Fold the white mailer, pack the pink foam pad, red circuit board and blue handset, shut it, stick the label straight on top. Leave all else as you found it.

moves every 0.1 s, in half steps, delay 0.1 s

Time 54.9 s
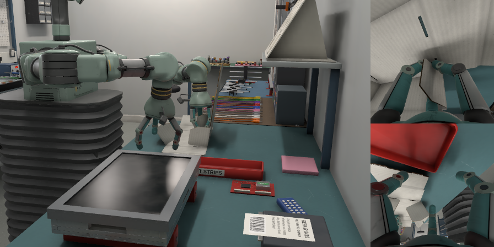C514 R481584536489597522407483531106t500439647i552530646m447531647e427523488 L518595619507599490496510599000t500507645i504493646m494494646e489549689

R512540503
R504536507
R502514515
R502488523498500499500
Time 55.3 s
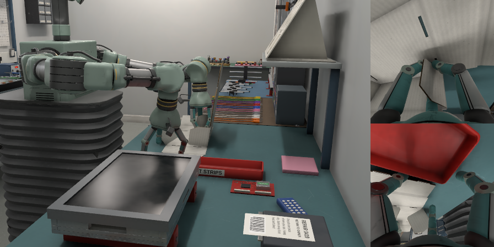C514 R484591536489597522406483529106t500439646i552530646m447531647e429527489 L518595619507599490496510599000t500507645i504493646m494494646e489549689

R502472532491498502500
R502470538484494504500
R500472544480492505500t500502501
R497472547480490505500t500503501
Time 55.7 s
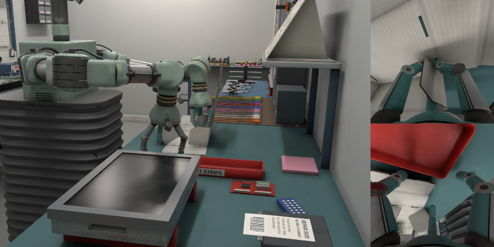C514 R484588538489598516407484533108t500436646i552530646m447531647e432524491 L518595619507599490496510599000t500507645i504493646m494494646e489549689

R497476549484488506500t500504501
R495482546488488507500t500506501
R495492532t500506501
R497492512497494503500t500504501
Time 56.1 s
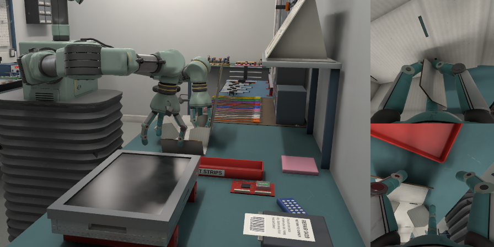C514 R483583545488599503406487533107t500438647i552530646m447531647e439518497 L518595619507599490496510599000t500507645i504493646m494494646e489549689

hold
hold
hold
hold
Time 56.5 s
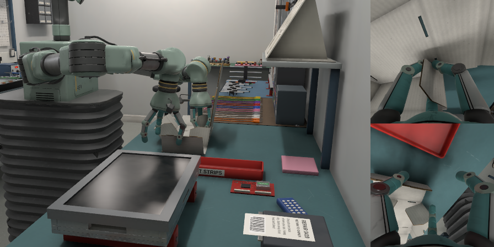C514 R483582546486599501406487531105t500440647i552530646m447531647e440517498 L518595619507599490496510599000t500507645i504493646m494494646e489549689

Rt500501500
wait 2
R490524497528500497500
R480546497552502494500t500501499
R476554510553506496500 L498540499
R485540531536506498500t500500499
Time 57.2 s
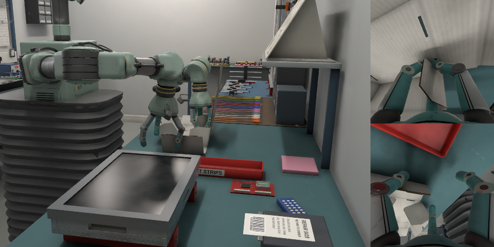C514 R481586547488598517406483529105t500440647i552530646m447531647e434524493 L518595619507599490496511599000t500507645i504493646m494494646e489549689

R491518547507492490500t500499500
R491500547484476477500
R484482535467462462500
R480474521458458455500t500499501
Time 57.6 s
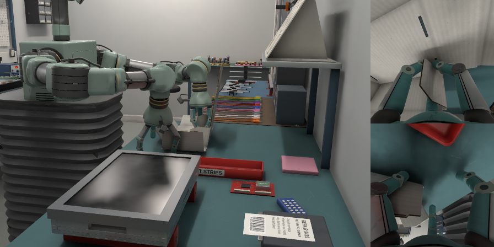C514 R478591553494596526404487523106t500439646i552530646m447531647e431530490 L518595619507599490496510599000t500507645i504493646m494494646e489549689

R483468533454474456500
R495468548454496462500e567438558
R515468556466516474500t500501500e581444574
R533470555480524484500e576458577
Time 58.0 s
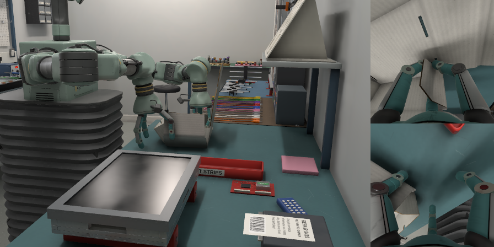C514 R475586559519598500402519506107t500438647i552530646m447531647e437521495 L518595619507599490496510599000t500507645i504493646m494494646e489549689

R542474549488530490500e565470572
R544476543491528493500
R542480535494516498500m500499500
R542484526495504503500
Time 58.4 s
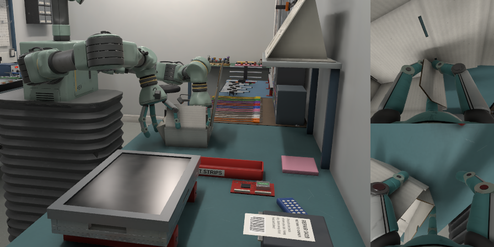C514 R481581567525596486406528519106t500439647i552530646m447532647e450514510 L518595619507599490496510599000t500507645i504493646m494494646e489549689

R536490520498500506500m499498500
R527496522502500509500
R518500524505500512500t500499499m499497499
R511504526507502512500
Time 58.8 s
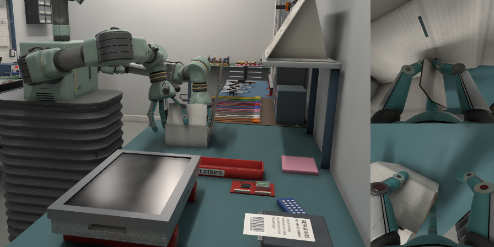C514 R488579572522596483406525523106t500439647i552530646m448532647e454512517 L518595619507599490496510599000t500507645i504493646m494494646e489549689

R508506525509502513500m498497500
R509508527507500512500t500499500m497496500
R510510524506496510500t500500501
Rt500502501
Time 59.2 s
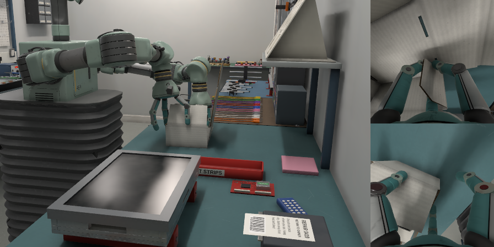C514 R489579575515598486406518528107t500436645i552530646m448532646e456513519 L519595619507599490496510599000t500507645i504493646m494494646e489549689

hold
Rt500504501m497495500
Rt500505502m495494501
R507510512t500506502
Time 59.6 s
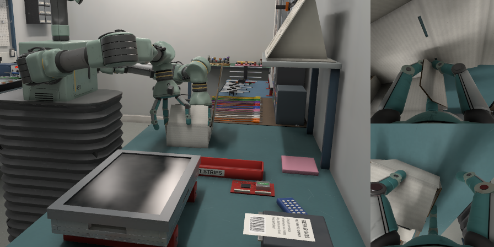C514 R489579577514598486406517528108t500435646i552530646m449534646e457513520 L519595619507599490496510599000t500507645i504493645m494494646e489549689

R508514515m494493500
R508516517t500507501m494492500
R508516517t500508501
Rm495490500
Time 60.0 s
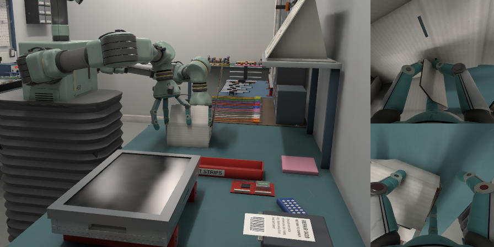C514 R489579577514598486406518529110t500435646i552530646m448534647e457513520 L519595619507599490495510599000t500507645i504493645m494495646e489549689

Rt500510501
Rt500511501m495489499
Rt500512501m495488499
R508516517t500513501
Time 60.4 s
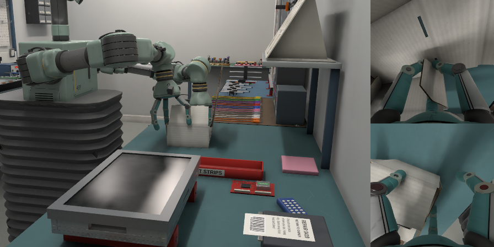C514 R489579577515598486406518529110t500434646i552530646m448534647e457513521 L519595619507599490495510599000t500507645i504493645m494495646e489549689

R509518519t500514502m494487500
R509520521m494486500
R509520521t500515502
Rt500517501m494485499
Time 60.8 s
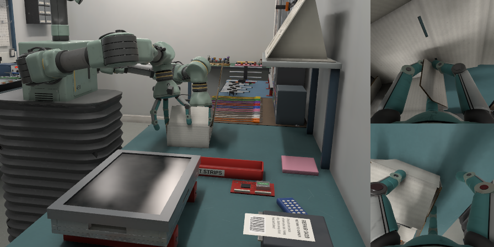C514 R489579577515598486406519529110t500434646i552530646m448534646e457514521 L519595619507599491495510599000t500507645i504494645m493495646e489549689

Rt500518501m493485499
Rt500519501m492485499
Rt500519501
R506506508502490501500t500520501m490485499
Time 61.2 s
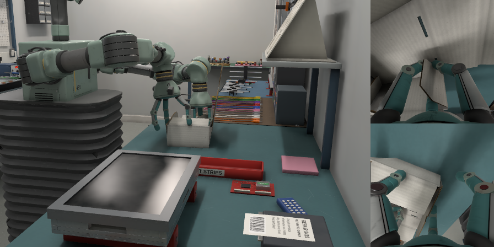C514 R490579578515598486406519528108t500435646i552530646m450533646e458514521 L519595620507599491495510599000t500507645i504493645m493495646e489549689

R503490497501488488500m488485499
R511486489505468489500t500516500m488485499
R530492488511440497500t500509500m489486499
R534504505511436505500t500501500m495492499
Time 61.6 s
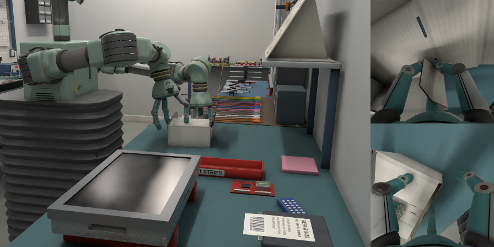C514 R491578578523597489405525518098t500451647i552530646m442524646e456513519 L519595620507599490496510599000t500507644i504493645m493494646e489549689

R528510533510458507500t500496500m499495499
R517522544508490525500t500493500m501496500
R510540538501514550500t500491500m502498500
R504552509494518559500t500491500m503499500
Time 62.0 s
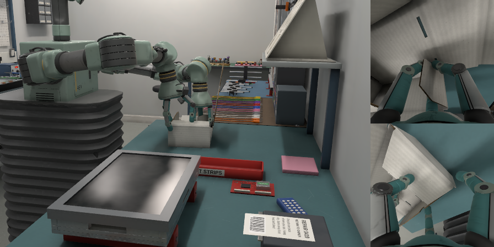C514 R495579583518598501402519490101t500450647i552530646m439522646e456516519 L519595619507599490496510599000t500507644i504493645m493494646e489549689

R496556478489508549500t500492500m504499500
R490550462489494532500t500494500m505498501
R490542462490484522500m506499501
R494522469494486513500t500498499m505500501
